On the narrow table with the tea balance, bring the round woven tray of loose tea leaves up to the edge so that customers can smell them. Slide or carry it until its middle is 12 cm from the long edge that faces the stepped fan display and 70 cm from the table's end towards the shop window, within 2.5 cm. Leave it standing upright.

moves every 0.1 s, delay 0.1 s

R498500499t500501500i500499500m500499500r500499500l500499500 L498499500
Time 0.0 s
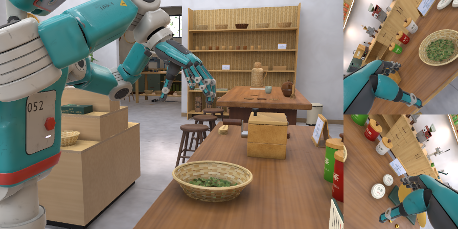C510 R502518376500600500596500472064t510492581i514569582m503570583r492570580l481569568e449503346 L501522473500600500404500528064t510508581i514431582m503430583r492430580l481431568e452522501

R497502503500499499500t500512501i500488501m500488500r500488500l500491504
R496505509500496498500t500514501i500487501
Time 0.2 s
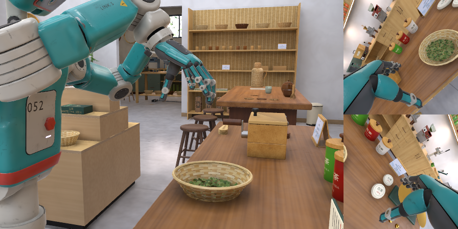C510 R502519377500600500596500472061t510496582i514566583m503567583r492567581l481566569e449503346 L501522473500600500404500528064t510508581i514431582m503430583r492430580l481431568e452522501

R493511521501492496500i500489500m500488500r500489500l500492503 L498500499
R490519534501488494500t500507500i500498500m500499500r500496500
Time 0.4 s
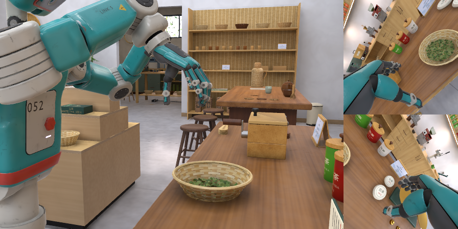C510 R501521381503600500597497478043t510505582i514557583m503558583r492558580l481560571e450505346 L501522473500600500404500528064t510508581i514431582m503430583r492430580l481431568e452522501

R489524541501485493500t501522496i500489499m500495499r500497500l500497501
R489526542501484493500t501510499i500495500
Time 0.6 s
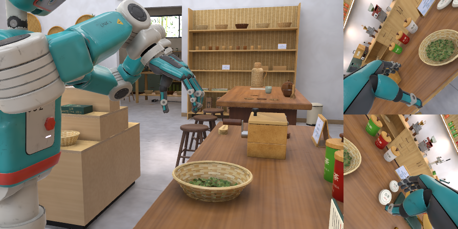C510 R499526390508600501599492488034t510512582i514554583m503557583r492556580l481558572e451509348 L501522473500600500404500528064t510508581i514431582m503430583r492430580l481431568e452522501

R489527541501484493500t500495500i500501500m500498500
R489528540501484493500i500505500
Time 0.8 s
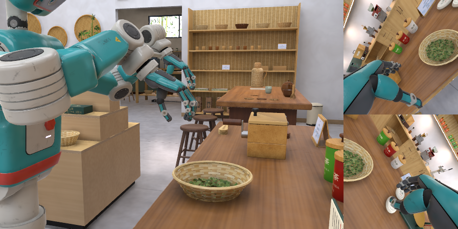C510 R498532399513599503599487500027t510516581i514551583m503554582r492555580l481557572e453513351 L501522473500600500404500528064t510508581i514431582m503430583r492430580l481431568e452522501

R490529540501484492500
R491530539501484492500
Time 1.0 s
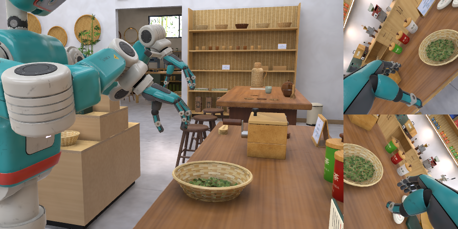C510 R496539408518598505597481512037t510508582i514554583m503555583r492555580l481557572e454518354 L501522473500600500404500528064t510508581i514431582m503430583r492430580l481431568e452522501

R492532538501484493500t500499500e503520516
R493534536501485493500e502520517
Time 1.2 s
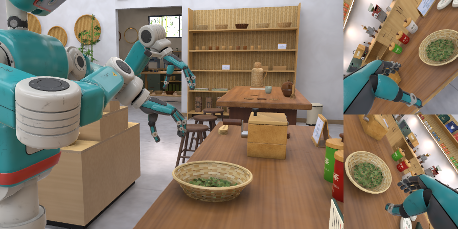C510 R494546417523597508594476524038t510507582i514555583m503555583r492555580l481557572e455522358 L501522473500600500404500528064t510508581i514431582m503430583r492430580l481431568e452522501

R496535530501486493500e499521515
R499534523501487494500e497519513
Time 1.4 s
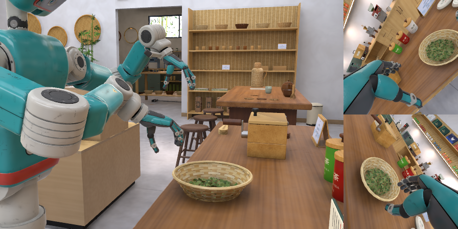C510 R494554424527596512590471534038t510507582i514555583m503555583r492555580l481557572e454527361 L501522473500600500404500528064t510508581i514431582m503430583r492430580l481431568e452522501

R500527514501489495500
R501518506501493496500
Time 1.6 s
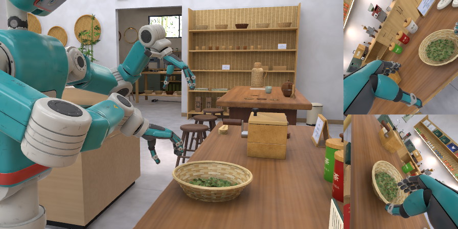C510 R494560428529595515585467541038t510507582i514555583m503555583r492555580l481557572e453530363 L501522473500600500404500528064t510508581i514431582m503430583r492430580l481431568e452522501

R501509501
R500503500500499500500
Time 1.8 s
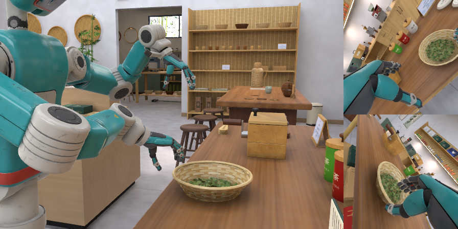C510 R495562428531594516584466543038t510507582i514555583m503555583r492555580l481557572e453532363 L501522473500600500404500528064t510508581i514431582m503430583r492430580l481431568e452522501

hold
hold
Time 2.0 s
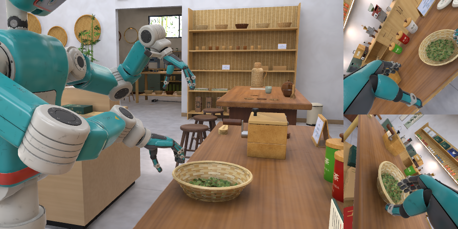C510 R495563428530594516583466543038t510507582i514555583m503555583r492555580l481557572e453532364 L501522473500600500404500528064t510508581i514431582m503430583r492430580l481431568e452522501

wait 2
R498499499
R497498498
hold
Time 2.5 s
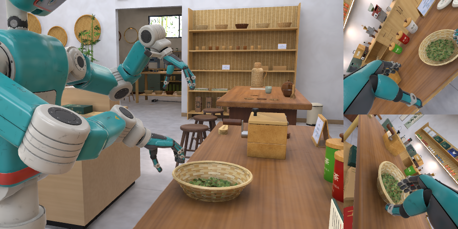C510 R495563428530594516584466543038t510507582i514555583m503555583r492555580l481557572e453532363 L501522473500600500404500528064t510508581i514431582m503430583r492430580l481431568e452522501

hold
R500501500t500501500i500499500m500499500r500499500
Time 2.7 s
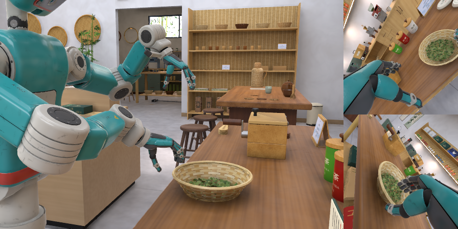C510 R495562428530594516584466543038t510507582i514555583m503555583r492555580l481557572e453532363 L501522473500600500404500528064t510508581i514431582m503430583r492430580l481431568e452522501

R505508501t500505500i500495500m500495500r500495500l501496500
R509516502500500499500
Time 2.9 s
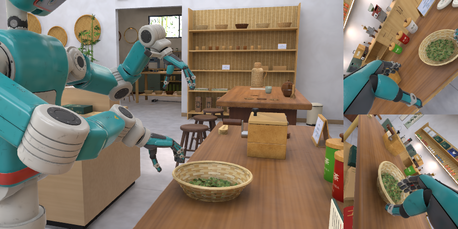C510 R495563428530594516584466543037t510507582i514554583m503554583r492555580l481557572e453532364 L501522473500600500404500528064t510508581i514431582m503430583r492430580l481431568e452522501

R511520503t500505500i500495500m500495500r500495500
R511520503t500504500i500495500m500495500r500495500l500497500
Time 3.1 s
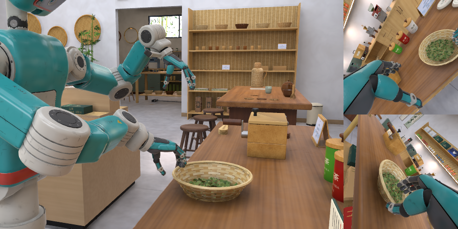C510 R498567429531594516583466543030t510511582i514550583m503551583r492551580l482553573e452534366 L501522473500600500404500528064t510508581i514431582m503430583r492430580l481431568e452522501

R508515502t500504500i500495500m500495500r500495500
R504509500t500505500i500495500m500495500r500495500l500497500
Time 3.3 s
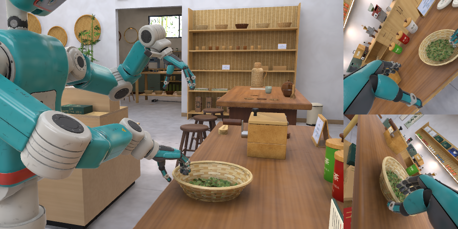C510 R500572430531594515583466543025t510513582i514547583m503548583r492548580l482552573e452536368 L501522473500600500404500528064t510508581i514431582m503430583r492430580l481431568e452522501

Rt500505500i500495500m500495500r500495500l500497500
R499500499501500500500t500505500i500494500m500495500r500495500
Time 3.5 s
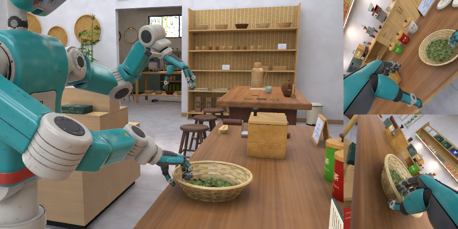C510 R501573430531594516583466543019t510516582i514544583m503545583r492545580l482550573e452536369 L501522473500600500404500528064t510508581i514431582m503430583r492430580l481431568e452522501

Rt500505500i500494500m500495500r500494500l500497500
Rt500505500i500494500m500495500r500494500l500497500
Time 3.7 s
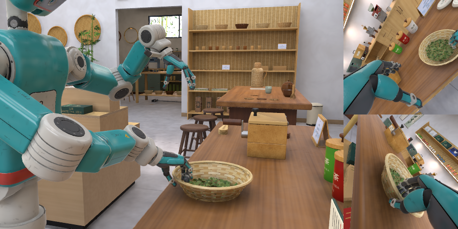C510 R501573430530594516583465543013t510519582i514541583m503541583r492542580l482548573e452536369 L501522473500600500404500528064t510508581i514431582m503430583r492430580l481431568e452522501

Rt500505500i500494500m500495500r500494500l500496500
Rt500505500i500495500m500495500r500494500l500495500
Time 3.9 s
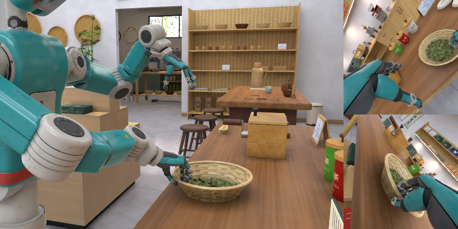C510 R501573430530594516583465543007t510521582i514538583m503538583r492538581l482546573e452536369 L501522473500600500404500528064t510508581i514431582m503430583r492430580l481431568e452522501

Rt500501500i500499499m500495500r500495500l500494500
Rt500508497i499493497m500499499r500494500l500489500
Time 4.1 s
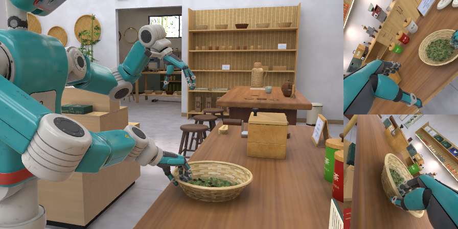C510 R501573430530594516583465543005t510522583i514537584m503535583r492535581l482543573e452536369 L501522473500600500404500528064t510508581i514431582m503430583r492430580l481431568e452522501

Rt501518492i499488495m500498498r500497498l500489500
Rt503527486i499485493m500496497r501495497
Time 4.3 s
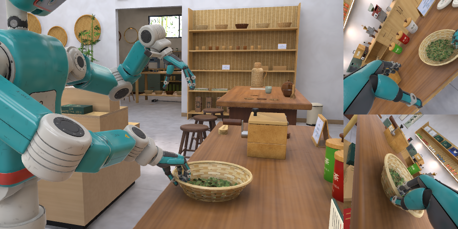C510 R501573430531594516583465543003t510522583i514535583m503534582r491533582l481537573e452536369 L501522473500600500404500528064t510508581i514431582m503430583r492430580l481431568e452522501

Rt503528485i499486493m500496497r501495497l501496499
Rt501520491i499490495m500499499r501497499
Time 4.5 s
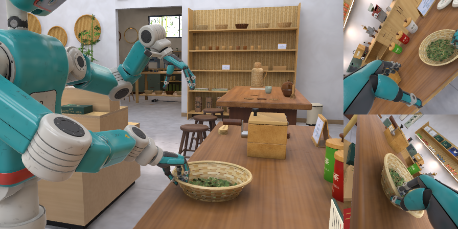C510 R501573430531594516583465543001t511523582i514535583m502533581r491533580l481533573e452536369 L501522473500600500404500528064t510508581i514431582m503430583r492430580l481431568e452522501

Rt500522489i499488494
R498499494t501524488i499486493m501498499r501496498
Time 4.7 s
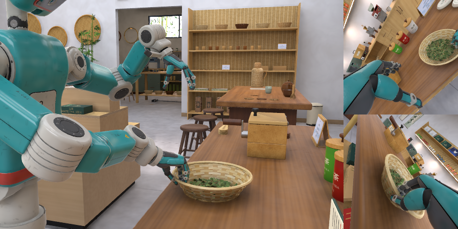C510 R501573430531594516583465543001t512523582i513536583m502533581r491533581l481532573e452536369 L501522473500600500404500528064t510508581i514431582m503430583r492430580l481431568e452522501

R496499486t501526486i499484492m501497498
R493499474t499519492i498488495m500499500r501496498
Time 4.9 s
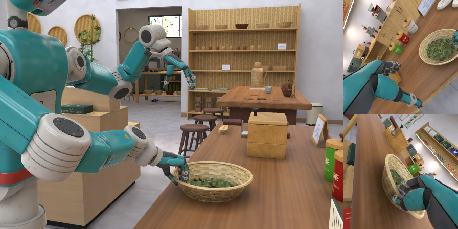C510 R501573428531594516583465543001t512523582i515535583m503533581r491533581l481533573e451536366 L501522473500600500404500528064t510508581i514431582m503430583r492430580l481431568e452522501

R491500465t499522490e491494470
R491500464t500524488i498486493m500498499
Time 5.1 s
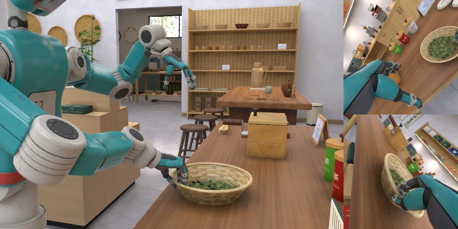C510 R500573422531594516583465543002t512523582i515536583m503533581r491533581l481533573e449535359 L501522473500600500404500528064t510508581i514431582m503430583r492430580l481431568e452522501

R492499469t500526486i498485492m500497498
R494499478
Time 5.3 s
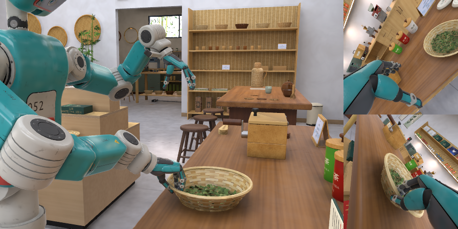C510 R498573416531594516583465543001t512523582i515535583m503533581r492533581l481533573e447535356 L501522473500600500404500528064t510508581i514431582m503430583r492430580l481431568e452522501

R496500486l501498499
Rr501495498
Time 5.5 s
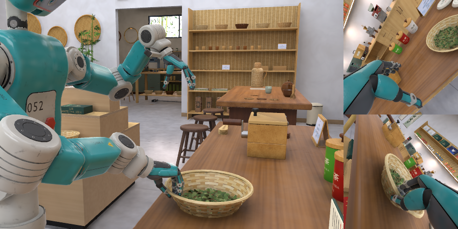C510 R497573410531594516583465543001t511524582i513535583m502533581r492533581l481533573e445534351 L501522473500600500404500528064t510508581i514431582m503430583r492430580l481431568e452522501

R499500498
R499499499
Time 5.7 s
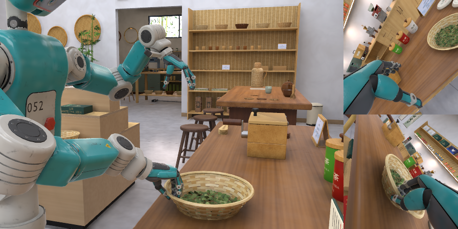C510 R497573410531594516583465543001t511524582i513535583m502533581r492533581l481532572e444534351 L501522473500600500404500528064t510508581i514431582m503430583r492430580l481431568e452522501

hold
hold
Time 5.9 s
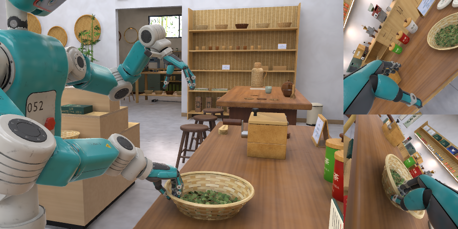C510 R497573409531594516583465543000t511524582i513535583m502533581r492533581l481532572e444534351 L501522473500600500404500528064t510508581i514431582m503430583r492430580l481431568e452522501

hold
hold
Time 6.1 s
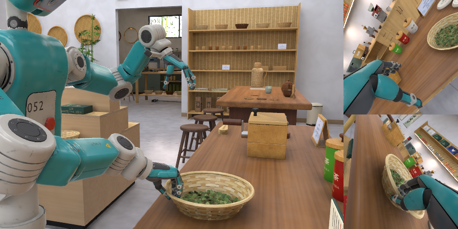C510 R497573409531594516583465543000t511524582i513535583m502533581r492533581l481532572e444534351 L501522473500600500404500528064t510508581i514431582m503430583r492430580l481431568e452522501

Rt499523488i500486494l500499500
Rt499511496i500494498m500499500r500498499
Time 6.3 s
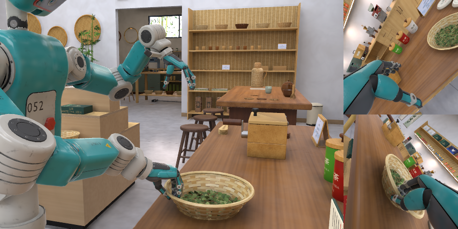C510 R497573409531594516583465543001t511524582i513535583m502533581r492533581l481532572e444534351 L501522473500600500404500528064t510508581i514431582m503430583r492430580l481431568e452522501

Rt500499500i501500500m500501500r500501500l500501500
Rt500497500i501502500m500503500r500503500l500502500
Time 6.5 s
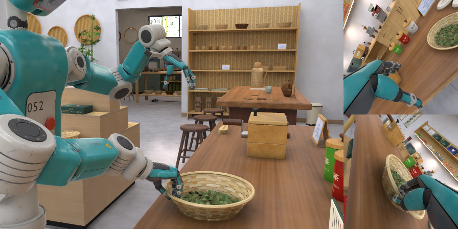C510 R497573409531594516583465543002t511523582i513536583m502533581r491533581l481532573e444534351 L501522473500600500404500528064t510508581i514431582m503430583r492430580l481431568e452522501

Rt500496500i500504500m500505500r500504500l500505500
Rt500488500i500515499m499513501r500518500l500515500
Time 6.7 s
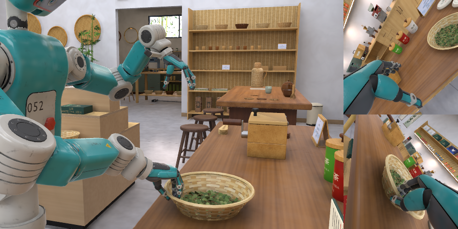C510 R497573409531594516583465543006t511521582i513538583m502535581r492535581l481534573e444534351 L501522473500600500404500528064t510508581i514431582m503430583r492430580l481431568e452522501

Rt499489500i500513499m500513502r500515500l501517500
Rt499494499i500509499m500510501
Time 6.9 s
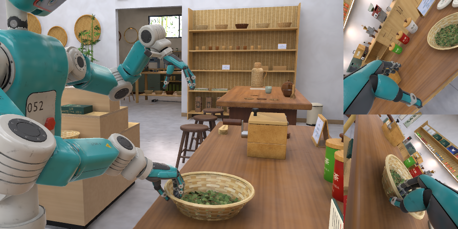C510 R497573409530594516583465543019t511515582i513545583m502542582r491544581l481542573e444534351 L501522473500600500404500528064t510508581i514431582m503430583r492430580l481431568e452522501

Rt499499500i500502500m501505501l501506499
hold
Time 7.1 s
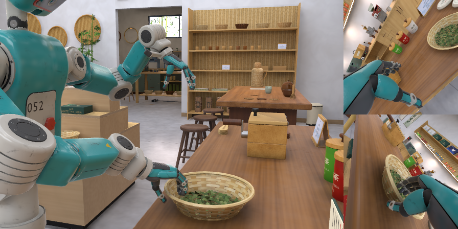C510 R497573409530594516583465543028t511511582i513550582m502548582r492550581l482550573e444534351 L501522473500600500404500528064t510508581i514431582m503430583r492430580l481431568e452522501

hold
R496495499
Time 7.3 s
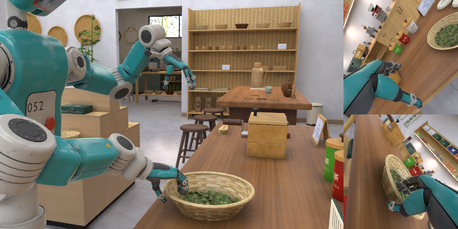C510 R497573409530594516583465543029t510511582i513550583m503549583r492550581l482551572e444534351 L501522473500600500404500528064t510508581i514431582m503430583r492430580l481431568e452522501

R493488498
R489475497
